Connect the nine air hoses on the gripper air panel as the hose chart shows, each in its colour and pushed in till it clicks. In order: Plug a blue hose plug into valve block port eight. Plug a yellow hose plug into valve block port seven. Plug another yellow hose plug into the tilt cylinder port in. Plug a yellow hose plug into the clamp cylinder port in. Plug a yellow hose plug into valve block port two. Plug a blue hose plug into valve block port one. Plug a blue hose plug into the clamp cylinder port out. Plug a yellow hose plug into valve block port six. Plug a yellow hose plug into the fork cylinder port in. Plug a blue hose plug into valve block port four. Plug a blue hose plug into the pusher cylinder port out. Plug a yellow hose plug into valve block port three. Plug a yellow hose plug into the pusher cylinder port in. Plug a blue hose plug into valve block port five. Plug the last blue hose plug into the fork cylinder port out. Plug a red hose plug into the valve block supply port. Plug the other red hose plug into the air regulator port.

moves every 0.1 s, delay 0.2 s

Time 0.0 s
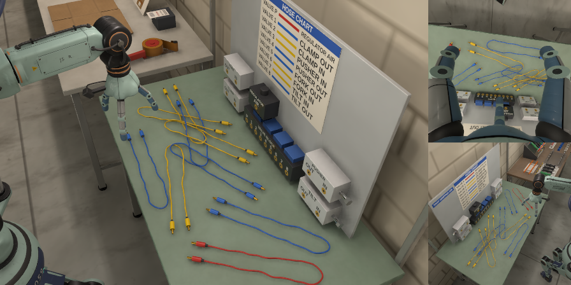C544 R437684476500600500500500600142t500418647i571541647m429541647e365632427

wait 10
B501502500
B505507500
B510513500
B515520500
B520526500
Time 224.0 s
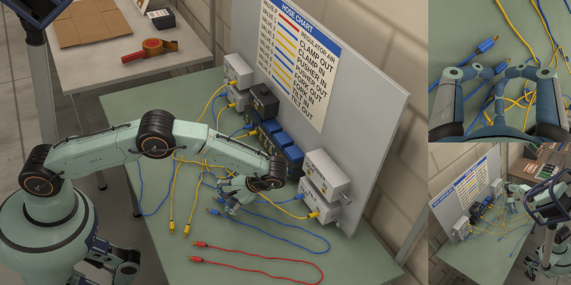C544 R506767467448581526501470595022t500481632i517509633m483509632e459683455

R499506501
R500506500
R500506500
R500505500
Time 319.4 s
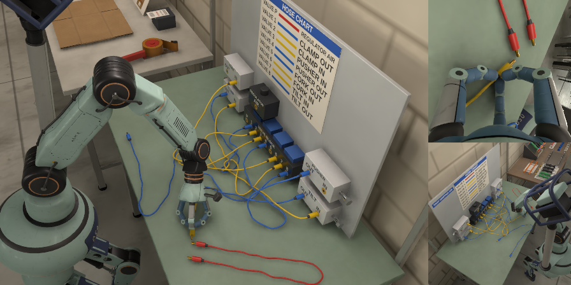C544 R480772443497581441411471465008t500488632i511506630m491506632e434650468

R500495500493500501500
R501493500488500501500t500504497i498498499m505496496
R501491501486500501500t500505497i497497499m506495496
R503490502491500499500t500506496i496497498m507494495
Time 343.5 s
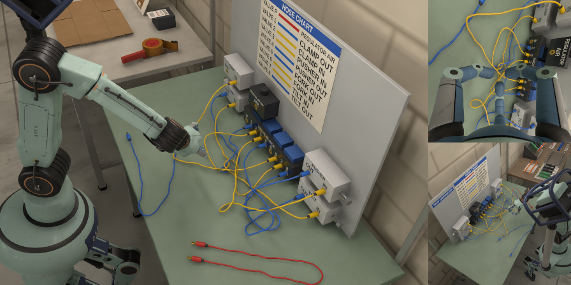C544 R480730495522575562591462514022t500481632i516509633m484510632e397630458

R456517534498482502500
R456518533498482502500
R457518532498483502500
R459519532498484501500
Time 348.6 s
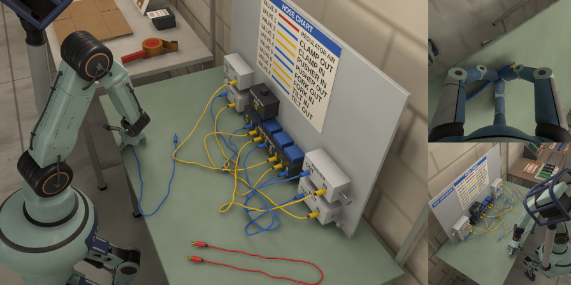C544 R416772546473581552558470576010t500487632i512507630m489507633e416641485

hold
hold
R499500501501500501500
R499498500504500502500
R500495500507500504500
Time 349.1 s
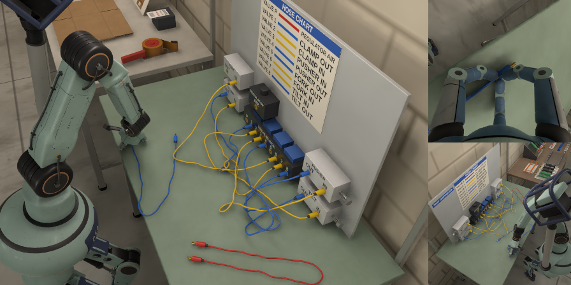C544 R416772546473581552558470576010t500487632i512507631m489507633e416641484

R500493500510500506500t500503499i497499500m505496496
R501491500512500507500t500504498i495497497m505497497
R508488501509500504500m506497496
R516485502504501502500t500505497i495496496m507496495
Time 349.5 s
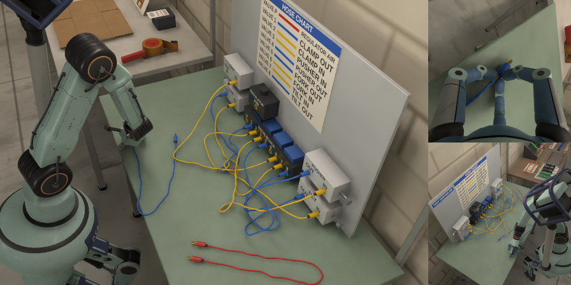C544 R416770546468572561561466572008t500488632i511507632m491505632e418642483

R524482502501503501500i496497497m507496495
R531481499500506502500t500503499i499499500m504496497
R540481494501512503500
R544482490501517504500t500504498i499500500m505495496
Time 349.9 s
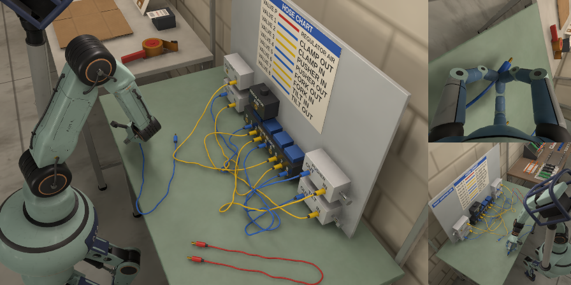C544 R423763547468567566564464568003t500489631i506504628m492506632e419642480

R543485487501519504500t500503498i500500501m504496497
R543488485502521504500t500504498i499499500m506495496
R542491484502522505500t500505497i498499499
R542492483502523505500t500506497i497498498m508494494
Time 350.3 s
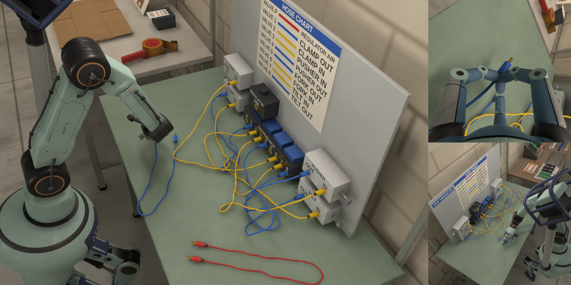C544 R443755542481565574581467549003t500489632i507504629m492506632e418639473

R541494482502523505500t500507496i496498497m509493493
R541495482501524505500i495497497m510492493
R540497482501524505500t500507495m510492492
R539498482502524505500
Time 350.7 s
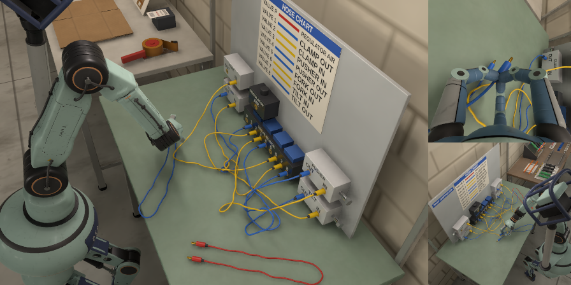C544 R461752535502562579595474518002t500490632i506503629m492507633e418639468

R539499482502523505500t500508495i495497497
R540500482501523505500
R541501483501524505500
R541502483501524505500
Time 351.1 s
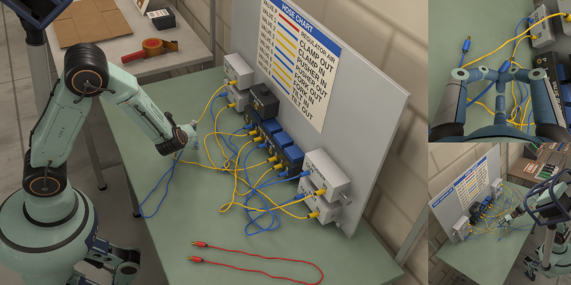C544 R480751527524561576597482483002t500490633i506503629m492506633e419639466

R542504483501523505500
R543506484502523505500
R544507485502522505500
R546509485501521505500
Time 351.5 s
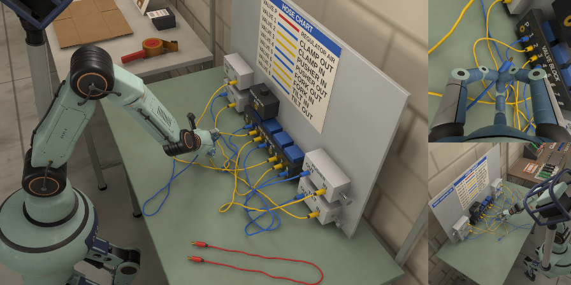C544 R499752519543562565587491451002t500490633i506503629m492507633e423641466

R548511487500520504500
R547514491500517503500
R541515495501511502500
R534515498500506501500
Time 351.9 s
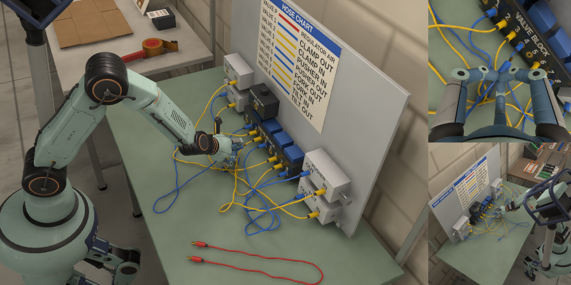C544 R519756513556564552569498427002t500490633i506503629m492507633e430647467

R526513501
R518510504
R510507504t500507496i496498498m509493493
R506504502t500506496i497499499m508493494
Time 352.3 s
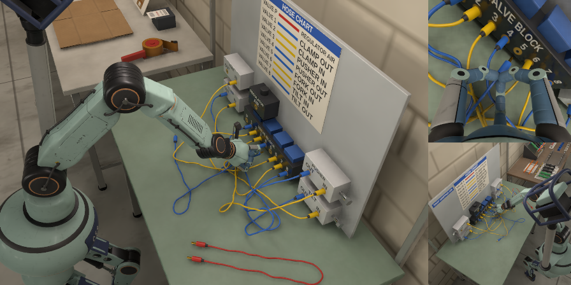C544 R533763512559565547563500422002t500490633i506503629m492507633e440655469

R503502501
hold
hold
hold
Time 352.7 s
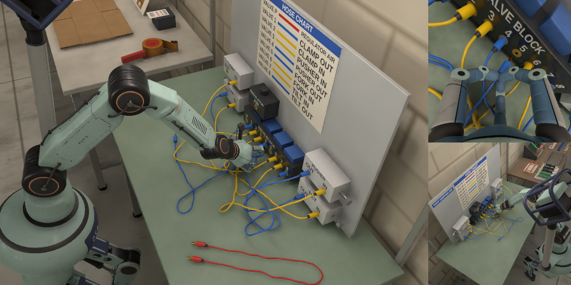C544 R535764513559565547563499422002t500490633i506503630m493507634e442658470

R501499501500501500500
R502498501500502500500t500506496m507494494
R503496502500502500500t500505497
R503495502500502501500i498499499
R503496502500502501500
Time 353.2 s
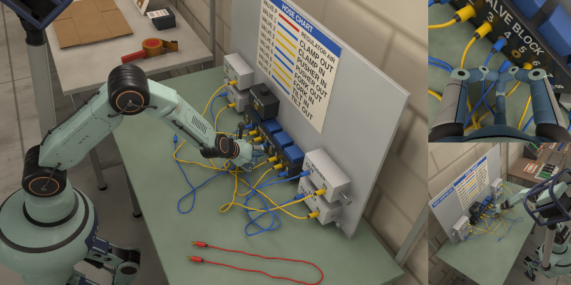C544 R535764513560565547562499421002t500490633i506503630m493507634e442658470

R504497502500502501500
R503500501m506494495
R503502501
R503504501
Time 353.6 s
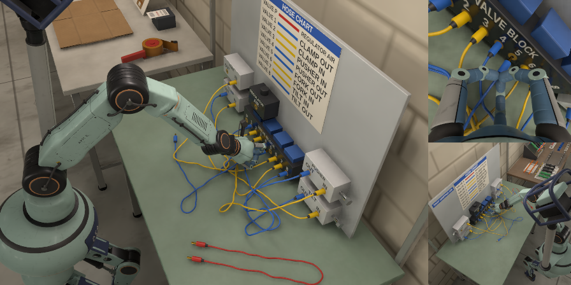C544 R537762514560566545559500419002t500490633i506503630m493507634e441657471

R504504500
R504504500
R504503500
R504502501t500506496i497499498m508493494
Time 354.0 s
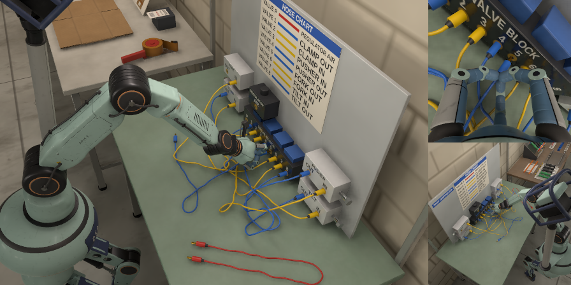C544 R538763514560566544559500419002t500490633i506503630m493507634e443659471

R505501502i496498498m508493493
R505500503t500507496m509493493
R501501500
R501502501
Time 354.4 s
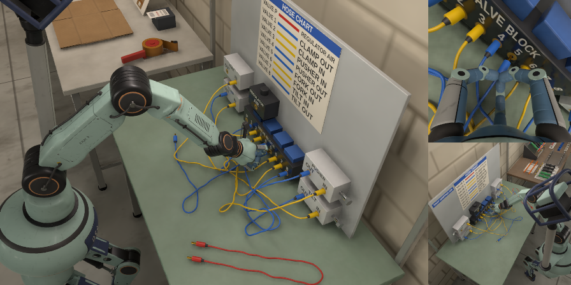C544 R538764514560566544559500419002t500490633i506503630m492506634e443659471

hold
hold
hold
hold
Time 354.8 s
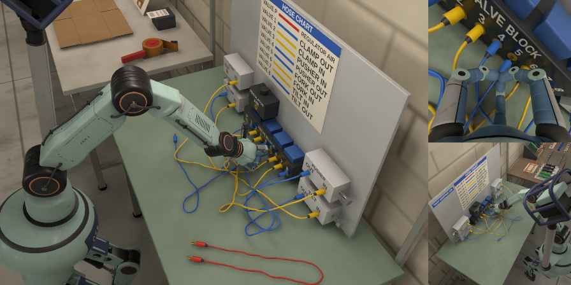C544 R539765514560566544559500419001t500491633i506503630m493506634e443660471

Rt500505497i498499499m507494495
R501500500499500500500
R502500500
R503500501m507494494
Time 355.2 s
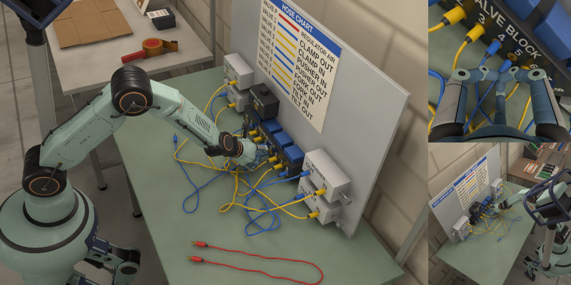C544 R539765514560566544559500419001t500491633i506503630m493506634e443660471

R504500502t500506496i497498498
R504499502i496498498m508493493
R504498502500501499500t500507495i495498497m509493492
hold
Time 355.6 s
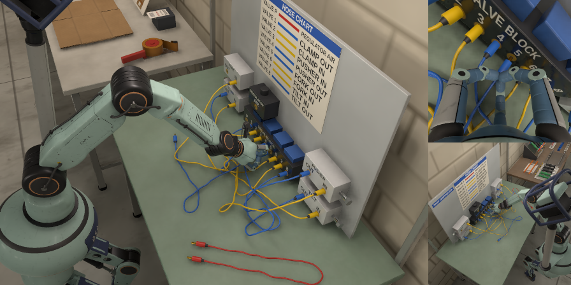C544 R539764514560567544559499419001t500491633i506503630m492506634e444660471

R500502500500500500500
hold
hold
R501500500
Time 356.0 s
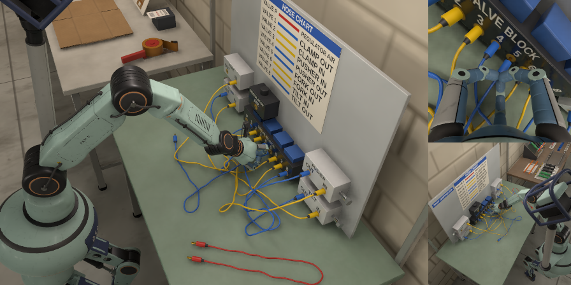C544 R539764514561566543559499419001t500491633i506503630m492506634e443660472

hold
hold
R505499502501500500500t500508494i494497496m511492491
R509497504t500509494i493496495m512491490
R511497505501500499500i493496495m513491489
